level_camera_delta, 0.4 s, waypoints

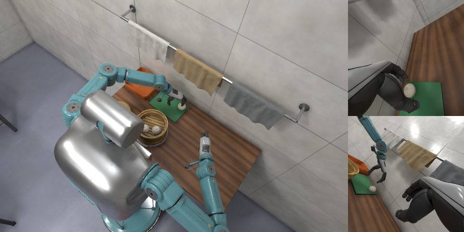R 218 1160 522, 8 81 58, 11 -58 80, 36, tips 15 22 124, 21 72 126, 4 72 126. L 84 1259 813, -1 100 -1, -100 -1 -3, 64, tips 15 -7 124, 21 -87 125, 4 -87 125. Base. Camera 1372, 5 87 50, 100 -6 0

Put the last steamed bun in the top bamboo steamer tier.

R500500500500500500501t500500500m500499500 L540550535500489499503t500502500i500499500m500500500 B500500500
